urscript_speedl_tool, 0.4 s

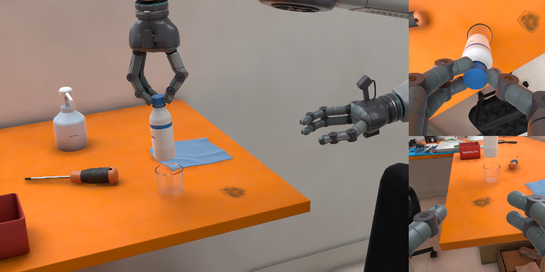R 207 470 1177, -94 17 -28, -28 0 96, 62, tips 0 -40 146, 12 39 147, -12 39 147. L -100 367 1134, 1 100 0, 96 -1 -27, 14, tips 0 17 144, 12 -12 145, -12 -16 146. Camera 578, -1 37 93, 100 4 0

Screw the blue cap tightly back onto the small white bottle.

speedl(in_tool([0.000, 0.002, 0.000, 0.00, 0.00, 0.00]), a=5) # right
rq_move(129) # right
set_thumb([0.000, 0.000, 0.000]) # right
set_index([0.000, 0.000, 0.000]) # right
set_middle([0.000, 0.000, 0.000]) # right
speedl(in_tool([-0.047, -0.153, 0.072, -0.01, -0.01, -0.44]), a=5) # left
rq_move(255) # left
set_thumb([0.000, 0.000, 0.000]) # left
set_index([0.000, 0.000, 0.000]) # left
set_middle([0.000, 0.000, 0.000]) # left
